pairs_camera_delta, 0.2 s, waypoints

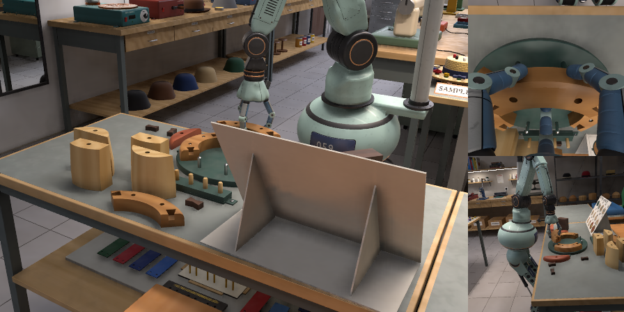R 52 -86 1485, -3 92 38, 50 34 -80, 58, tips 0 -36 146, 31 21 146, -33 19 149. Base. Camera 591, 2 -92 -39

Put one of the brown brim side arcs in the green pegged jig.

position x=-1 y=-5 z=+14 rotation rx=-1.9 ry=-1.0 rz=+0.9 grip=-14 thumb thumb_x=+0 thumb_y=+6 thumb_z=-1 index index_x=-10 index_y=-1 index_z=-2 middle middle_x=+16 middle_y=-9 middle_z=-4 | base forward=+0 left=+0 turn_left=+0.0
